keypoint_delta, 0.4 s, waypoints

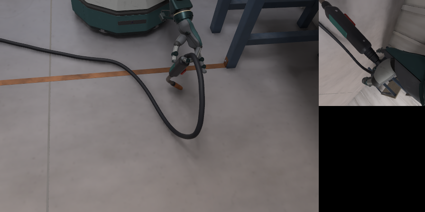R 149 731 693, -31 41 -86, 90 41 -13, 55, tips 15 16 124, 25 136 105, 5 37 108. Base. Camera 1102, 8 81 57, 100 -10 0

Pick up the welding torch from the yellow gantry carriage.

R503499514506500497499493498t500500500i500500500m500497498 B500500500
